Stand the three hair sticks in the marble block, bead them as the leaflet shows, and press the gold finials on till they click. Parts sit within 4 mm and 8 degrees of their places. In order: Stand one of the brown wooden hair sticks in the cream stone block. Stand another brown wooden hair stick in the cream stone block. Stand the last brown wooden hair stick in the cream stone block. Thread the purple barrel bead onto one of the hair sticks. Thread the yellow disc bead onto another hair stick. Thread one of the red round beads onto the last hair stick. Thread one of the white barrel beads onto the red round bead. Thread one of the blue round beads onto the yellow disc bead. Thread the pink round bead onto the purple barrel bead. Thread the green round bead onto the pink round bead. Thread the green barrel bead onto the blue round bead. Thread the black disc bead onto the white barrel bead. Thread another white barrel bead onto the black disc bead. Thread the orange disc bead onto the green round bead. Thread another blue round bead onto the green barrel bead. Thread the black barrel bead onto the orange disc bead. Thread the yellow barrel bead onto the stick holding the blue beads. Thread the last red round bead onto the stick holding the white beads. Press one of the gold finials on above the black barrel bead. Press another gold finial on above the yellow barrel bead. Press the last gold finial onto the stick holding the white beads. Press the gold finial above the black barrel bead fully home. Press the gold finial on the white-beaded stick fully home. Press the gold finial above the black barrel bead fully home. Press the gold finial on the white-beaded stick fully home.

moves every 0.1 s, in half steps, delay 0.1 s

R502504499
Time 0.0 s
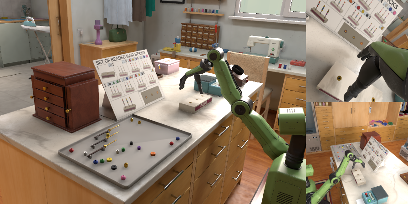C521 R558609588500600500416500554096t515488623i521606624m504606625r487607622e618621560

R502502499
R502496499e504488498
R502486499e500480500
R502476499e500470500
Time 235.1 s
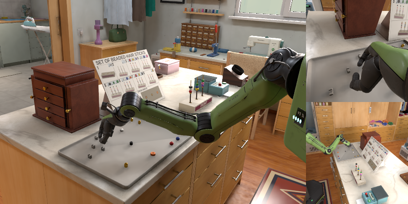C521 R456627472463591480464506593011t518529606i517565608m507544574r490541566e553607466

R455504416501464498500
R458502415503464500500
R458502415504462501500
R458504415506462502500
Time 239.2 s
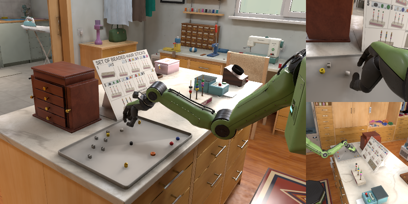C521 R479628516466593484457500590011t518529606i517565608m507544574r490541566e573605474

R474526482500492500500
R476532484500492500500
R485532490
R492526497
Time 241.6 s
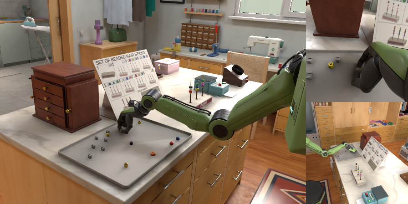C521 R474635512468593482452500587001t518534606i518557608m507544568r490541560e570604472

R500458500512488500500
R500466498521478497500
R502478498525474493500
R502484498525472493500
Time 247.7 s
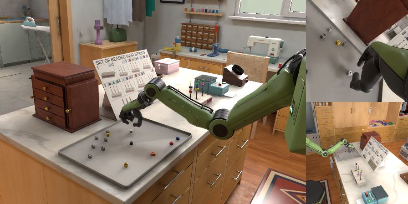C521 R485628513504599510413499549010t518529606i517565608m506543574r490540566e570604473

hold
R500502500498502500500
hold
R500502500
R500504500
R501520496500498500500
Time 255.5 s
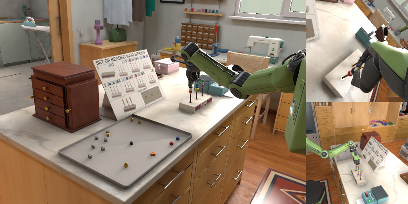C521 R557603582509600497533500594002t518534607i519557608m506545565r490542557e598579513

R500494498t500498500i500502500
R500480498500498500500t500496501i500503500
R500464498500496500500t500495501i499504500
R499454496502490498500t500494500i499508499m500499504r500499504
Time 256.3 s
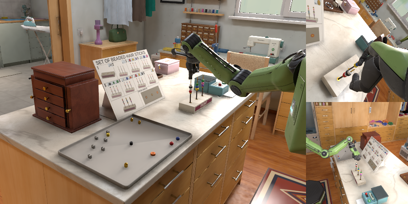C521 R554592577514599501515496599014t518527606i517567607m506544572r490541564e598578513

R461516436500464486500
R457524431498464488500
R456528427495464489500
R454530425495462489500
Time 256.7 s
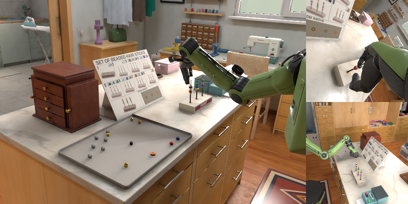C521 R546596563522597506489497599013t518527606i517567607m506543574r490540566e597586509

R455530421495462491500
R455530419495462493500
R455532417495462495500
R456532413495462495500
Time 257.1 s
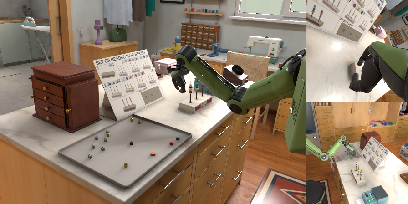C521 R537602546526596510461501592013t518527606i517567607m506543574r490540566e594595502

R456532411494462497500
R457532407492462499500
R459532405492462501500
R459532403494464501500
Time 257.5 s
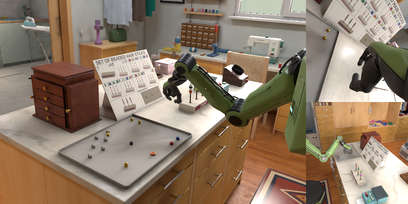C521 R529608528524596513437505578013t518527606i517567607m506543574r490540566e591604492

R459530401493462503500
R460530399491462505500
R462532398491464505500
R462532396491464507500
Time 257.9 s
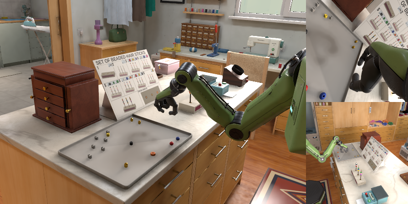C521 R521614507518598514419507558013t518527606i517567607m506543574r490540566e588612478

R465530394491464509500
R467530394491466509500
R466534396490466511500
R468536400492468511500
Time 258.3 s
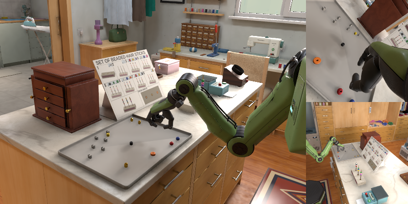C521 R514620486508599511406504535013t518527606i517567607m506543574r490540566e587619461

R473538407493470509500
R482536431495476505500
R488532454497482504500
R493520477
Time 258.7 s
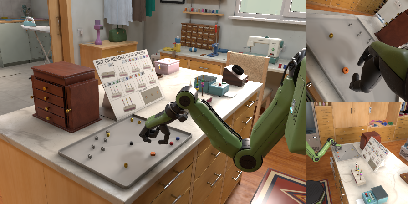C521 R509627471502600509402500517013t518527606i517567607m506543574r490540566e589622448

hold
hold
R500502500500500500500
R500506500
R498520498
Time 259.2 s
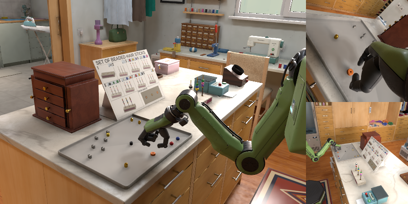C521 R509628470501600509401500516013t518527606i517567607m506543574r490540566e589622446

R496536497500498500500
R496540497
R498536498
R498524498
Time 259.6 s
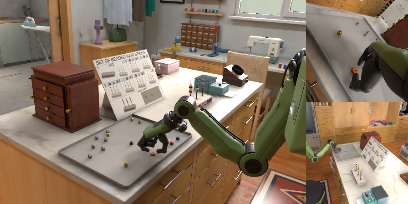C521 R508635469501600509401500515013t518527606i517567607m506543574r490540566e592623445

hold
R500504500
hold
Rt500504500i500497501
Rt500505500i500496501
Ri500496501
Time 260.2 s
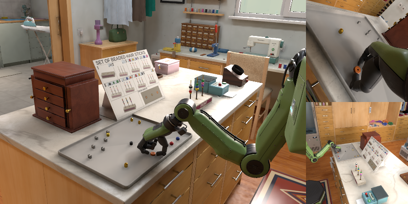C521 R508636469501600509401500515010t518529606i518566607m506543574r490540566e593623445

Ri501496501
Ri501495500
Rt500498500i500499500
Rt500501499i500499499m500500498r500500499
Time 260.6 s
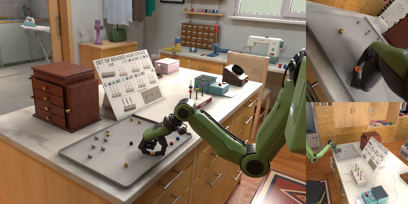C521 R508636469501600509401500515006t517531607i518561608m506543574r490540566e593623445

Rt501502498i500499499m500500497r500500497
R500500500t500504498i500497499m500500497
R500482500m500500497r500500497
R501460506t500503499i500496499m500500497r500500497
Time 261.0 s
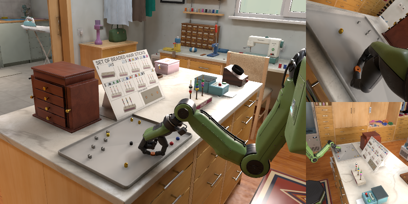C521 R508636469501600509401500515005t518532605i518561607m506543571r490540563e592623445

R506444529503508496500m500500497
R512440556503516492500m500500497r500500497
R518448583508522489500m500500497r500501498
R524460598510524485500r500501498
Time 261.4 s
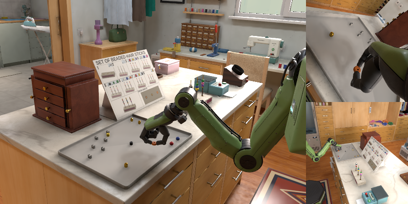C521 R510624477505599510403503523005t518532606i518561607m506543567r490540559e586620456

R530468603512524486500
R531472605512526486500m500501499r500501499
R535474606512528486500
R537474608512528486500
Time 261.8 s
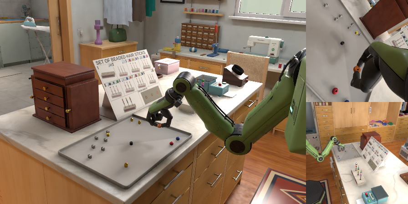C521 R517617499518597516409510541005t518532606i518561607m506544565r490542558e585613473

R537474606512528488500
R539474607510530487500
R542474605510532489500
R542472605509532491500
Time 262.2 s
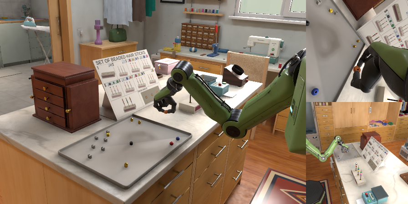C521 R525611521531593518421515560005t518532606i518561607m506544565r490542558e587605488

R544472603507532493500
R548470602507534493500
R550470602507534495500
R552468600506536499500
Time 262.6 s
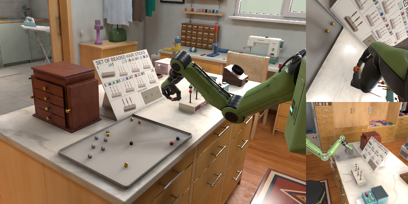C521 R534604542539591514439515578005t518532606i518561607m506544565r490542558e589595500

R555468599506536501500
R557468597506536503500
R559470597505534505500
R561470596505534507500
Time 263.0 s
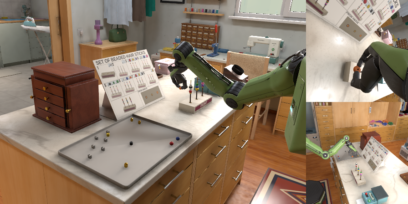C521 R545597563541591506462512592005t518532606i518561607m506544565r490542558e592584509

R563470594507534509500
R566472592508534511500
R568478590508534513500
R572482591508534517500
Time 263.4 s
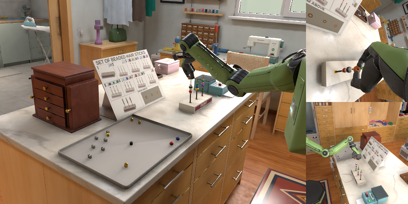C521 R558591583535594499485506599005t518532606i518561607m506544565r490542558e596573515

R572486589509534520500
R571492583509532521500
R564502574509530521500
R555512564509526521500
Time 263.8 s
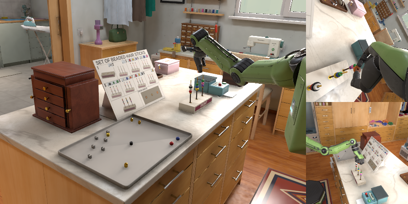C521 R572589601521598496510502600005t518532606i518561607m506544565r490542558e600563520

R538518548508520517500
R522518529504514513500
R506514513503506507500
R499506504502502502500
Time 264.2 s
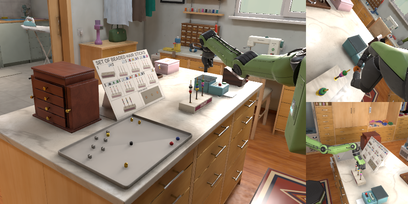C521 R580592610509600497523500597005t518532606i518561607m506544565r490542558e601559521

hold
hold
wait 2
R492508499500496500500
R486516500500494500500
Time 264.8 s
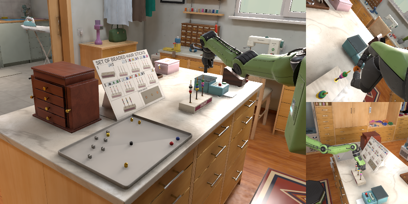C521 R579592610509600498523500597005t518532606i518561607m506544565r490542558e600559521

R488518498
R494516499
R500516500500502500500
R502516498
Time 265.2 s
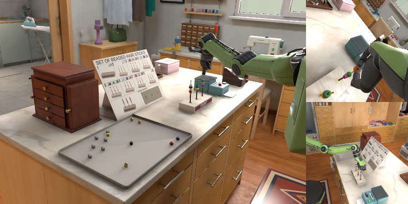C521 R577595610509600498520500598005t518532606i518561607m506544565r490542558e599560520

R500512498
hold
hold
hold
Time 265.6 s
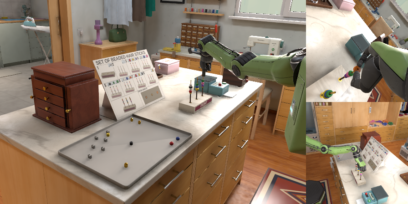C521 R577597610509600498521500598005t518532606i518561607m506544565r490542558e599560520

R500506500
R500514500500502500500
R500520498
R500520498
R498516500
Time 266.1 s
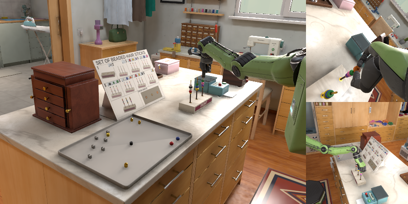C521 R577600610509600498522500598005t518532606i518561607m506544565r490542558e599561520

R498514500
R500510500502502500500
R502508500
hold
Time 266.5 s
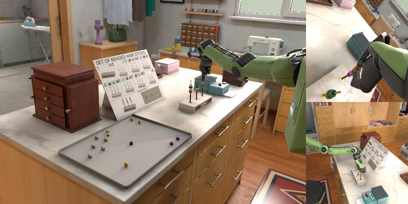C521 R577602610509600499523499597005t518532606i518561607m506544565r490542558e599562520

R502502498t501502500i501496498
hold
hold
hold
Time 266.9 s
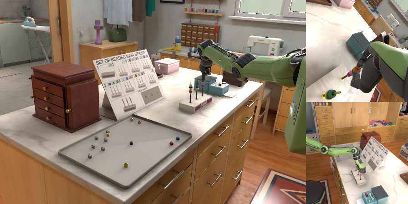C521 R577602610509600498523499597006t518532607i518561607m506544565r490542558e599562520

R500500500i500497499
Rt500501500i500499500
R500498498t500499500i500501500
R500496498t500498500i500502500
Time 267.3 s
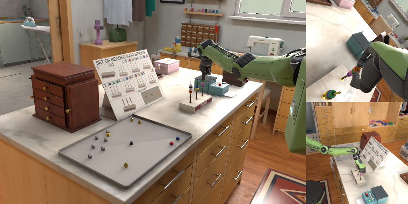C521 R577602610509600499523499597006t518531607i518561607m506544565r490542558e599562520

R500488498t500496500i500504500
R500478500500498500500t499495501i499505500m500500502r500499502
R500462500500496500500t499497499i499505500m500499505r500499505
R502452498500494500500m500500506r500499506
